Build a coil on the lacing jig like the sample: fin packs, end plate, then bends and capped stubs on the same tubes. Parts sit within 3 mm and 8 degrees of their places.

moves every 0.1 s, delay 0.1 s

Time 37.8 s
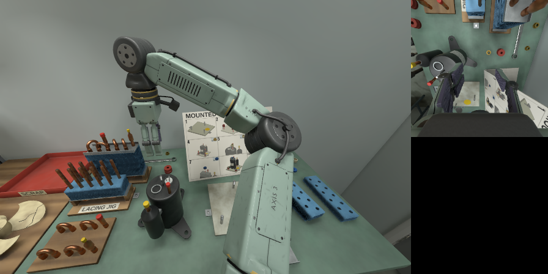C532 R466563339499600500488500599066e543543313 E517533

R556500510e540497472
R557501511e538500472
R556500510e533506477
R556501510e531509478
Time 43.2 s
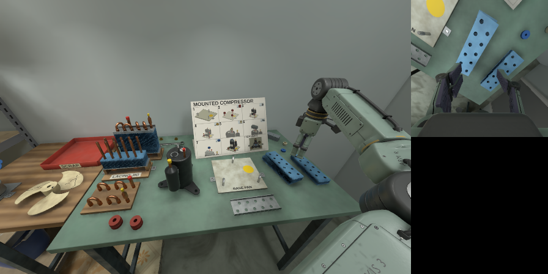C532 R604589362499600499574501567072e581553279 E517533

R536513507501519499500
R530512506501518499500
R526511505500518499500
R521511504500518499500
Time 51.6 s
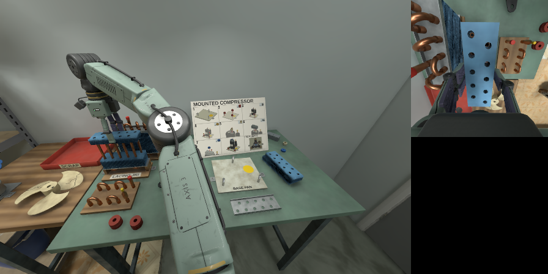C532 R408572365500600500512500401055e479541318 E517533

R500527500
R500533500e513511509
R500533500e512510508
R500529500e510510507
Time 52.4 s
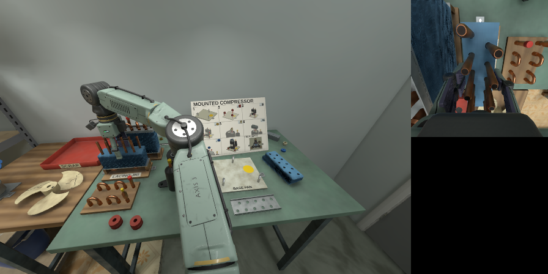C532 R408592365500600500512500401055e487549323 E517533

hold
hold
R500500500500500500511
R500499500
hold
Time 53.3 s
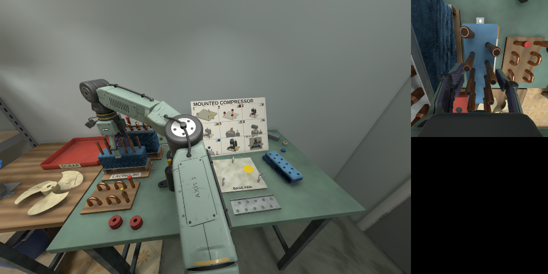C532 R408587365500600500512500401066e485547322 E517533

R501451500
R505455499500496500500e487481487
R512467499500491500506e499483491
R528476501500487500500e521486499
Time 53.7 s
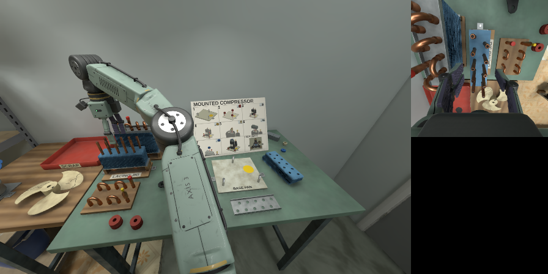C532 R411569365500600500518500402066e481540318 E517533

R543482501500484500500e540489504
R555486500500483500500e554490505
R558491500500483499500e557493502
R559495500500484499500e556496500
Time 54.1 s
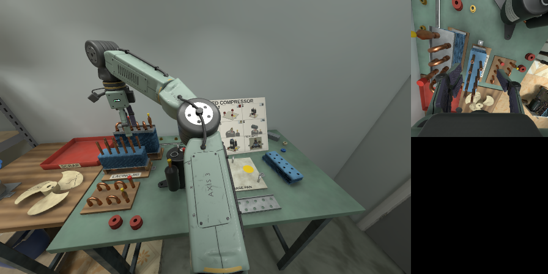C532 R431563365500600500540501409072e501536319 E517533

R559498500499485500500e555500497
R558500500499486500500e552502495
R560500500499486500500e550503493
R559500500499486499500e547505490
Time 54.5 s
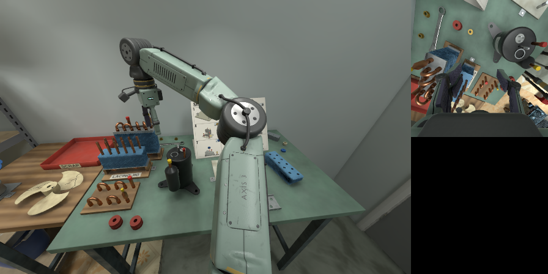C532 R456562365499600500559501419072e524536317 E517533

R560501500499486499500e545506488
R559501500500486499500e543507487
R560501500500486500500e541509486
R559501500499486500500e538510485
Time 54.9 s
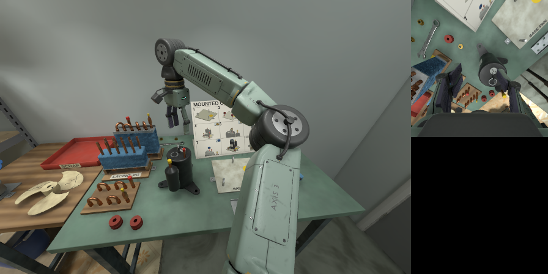C532 R481562365500600501574501433072e543539311 E517533

R558503500499487499500e535511484
R559504501500487499500e534510483
R558505500500486500500e532508480
R558505500500486499500e529506478
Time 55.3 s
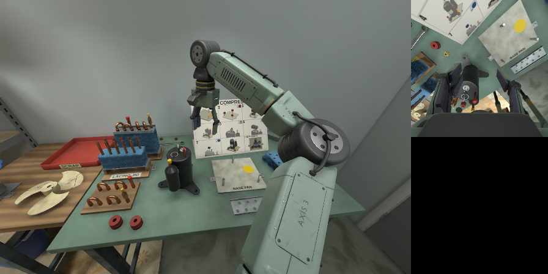C532 R505564365499600500586501449072e558543303 E517533

R558507500500486499500e527507478
R557509500499487499500e525508479
R557512500499487500500e523503476
R558514500500487500500e522501474
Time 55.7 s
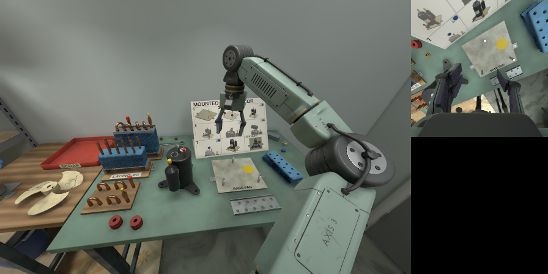C532 R530567365500600500594500467072e569546294 E517533

R557515500500487499500e519506478
R555517500500486499500e517507480
R554519500500486500500e515504479
R554520500501487500500e514507482
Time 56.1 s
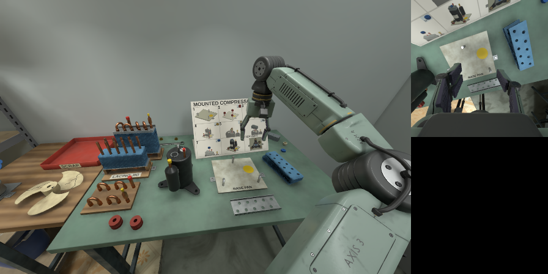C533 R554575365499600500599501486072e576548284 E517533

R554522500500487499500e513514486
R552526500500486499500e512516491
R550528500500485499500e510511489
R547531500500484500500e508508489
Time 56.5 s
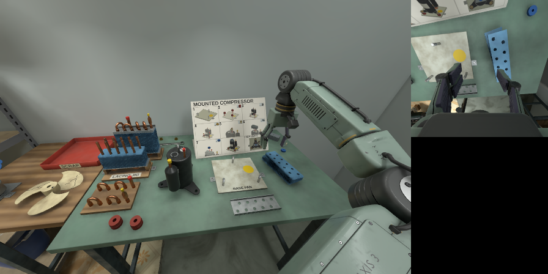C532 R578587364500600500600500510072e581554279 E517533

R542533500501484500500e508511492
R529530500501487499500
R515524500500490499500
R505513500
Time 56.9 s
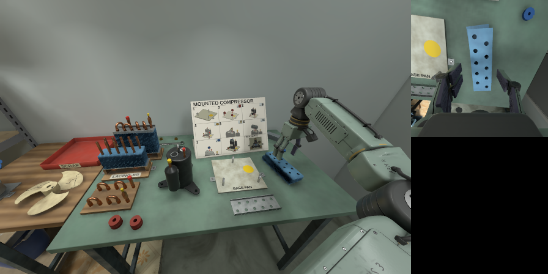C532 R589597364500600500597500526072e584559277 E517533

R501506500
R500502500
hold
hold
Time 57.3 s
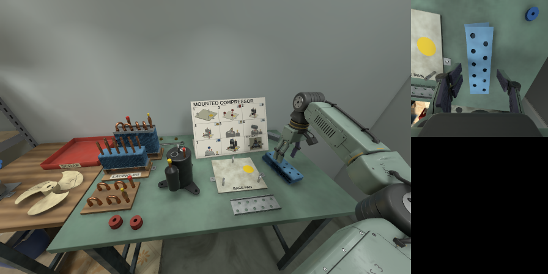C532 R589599364500600500596500527072e584560277 E517533

hold
R500510500501499500500
R500521500
R500525500
R500520500500500500479e503508498
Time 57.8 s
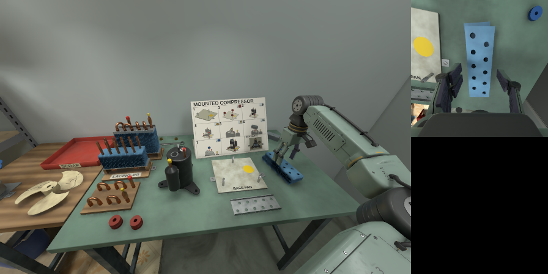C532 R589605364500600501596500528072e586564276 E517533

R500512500e502504498
R500506500e501501499
hold
hold
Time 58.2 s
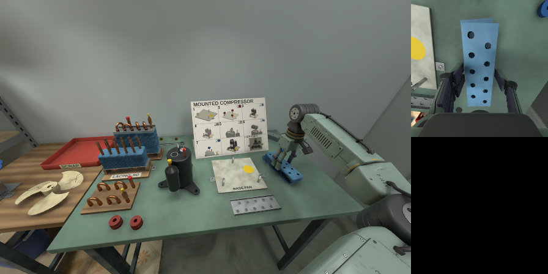C532 R589610364500600501596500528056e586565275 E517533

hold
hold
R500500500500500500494
hold
hold
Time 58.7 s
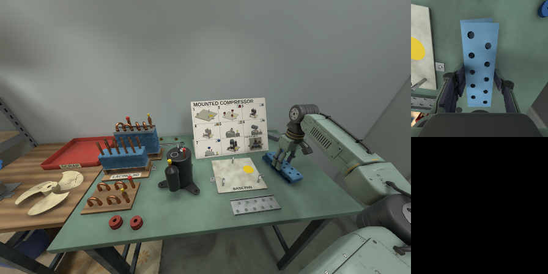C532 R589610364500600501596500528055e586565275 E517533

R499489500500502500500
R495476500500505501500
R485463500500509501500
R475459500500512501500e492478503
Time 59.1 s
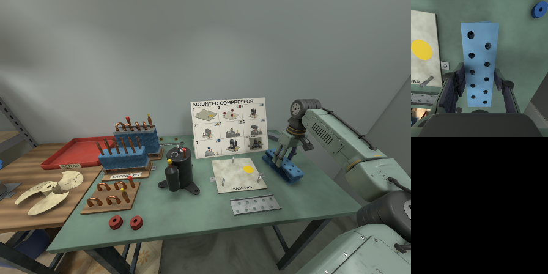C532 R585599364499600501598501519055e585561276 E517533

R466458500500513501500e490475504
R460460500500513501500e489476505
R455464500500513501500e489479506
R453467500500513501500e488480508
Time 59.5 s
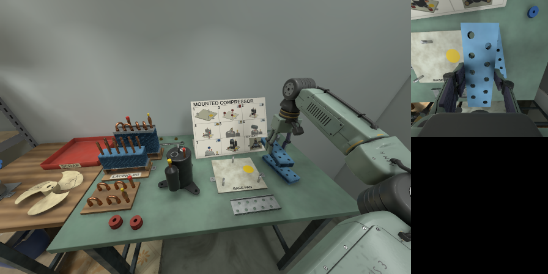C532 R568583364499600502600501499055e581551278 E517533

R452469500501513502500e488481508
R450471500501512502500e487482508
R450474500501512502500e485481509
R449475501500512501500e483481511
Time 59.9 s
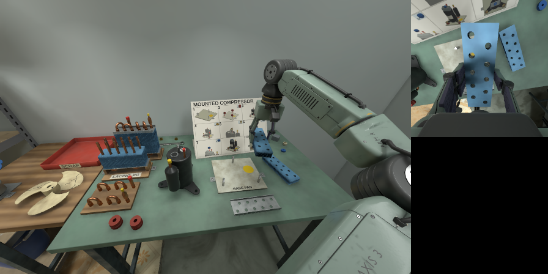C532 R547571365497600503598503481055e575543281 E517533

R449478501500512501500e482482512
R447480500500512501500e481483511
R445482500501513502500
R446484500501513502500e481494519
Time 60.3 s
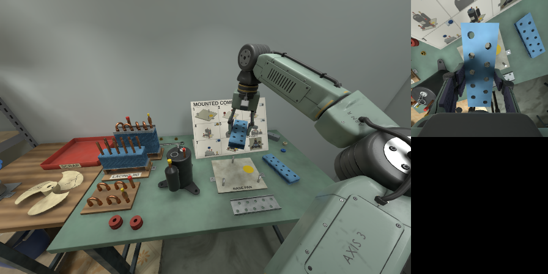C532 R527563365497600504594504466055e567535287 E517533

R446487500500513501500e479496522
R445490501500513501500e477498525
R443492500500513501500e474498525
R444494500500513501500e472497524
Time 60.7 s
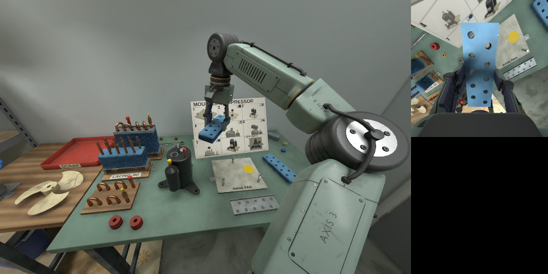C532 R504559365497600505586505449055e557534297 E517533

R443496500500514501500e470501526
R444498500500514501500
R443500500499513501500
R443501500499513500500e461499521
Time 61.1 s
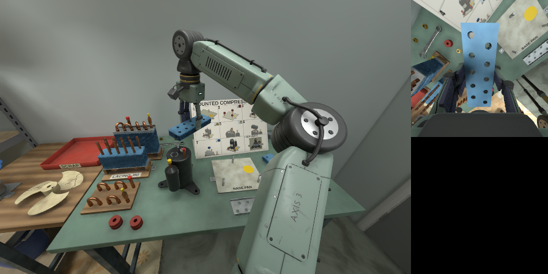C533 R480558365497600505574505433055e543533307 E517533

R443502500500514500500e460504523
R443504501500514500500e458502519
R445504501499513500500e457498513
R443505500499513500500e453498511
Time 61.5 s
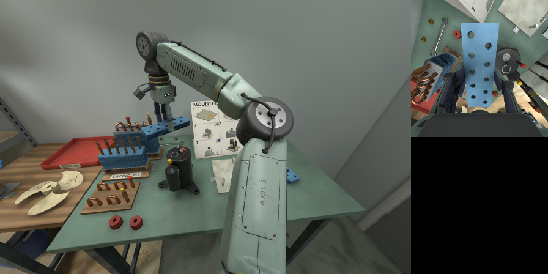C532 R456559365499600503559504419055e525534315 E517533

R444505500500514500500e452499508
R444506500500514500500e450501506
R444506500499514500500e447503503
R444508500499515500500
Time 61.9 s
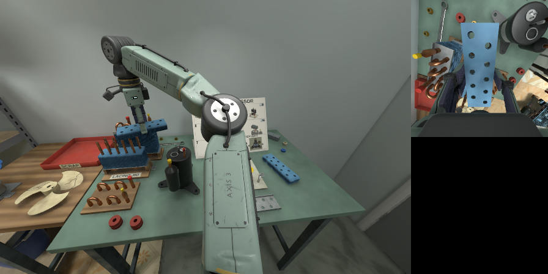C532 R433562365500600502542502409055e503534318 E517533

R444509500499516500500
R448510500500517500500
R461510500500516501500
R476509501500513501500
